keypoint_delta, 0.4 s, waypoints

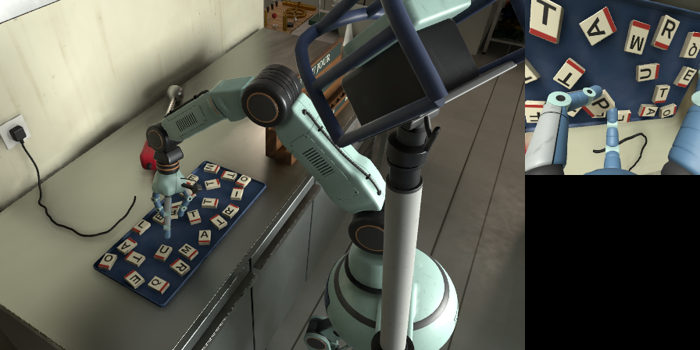R -269 902 851, -6 98 -20, -82 -16 -56, 93, tips 0 -25 146, 98 57 127, -22 12 147. Base. Camera 971, -1 66 75, 100 1 0

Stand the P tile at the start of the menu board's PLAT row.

R593474601447490396449460503t500506498i500500499m507491496 B500500500
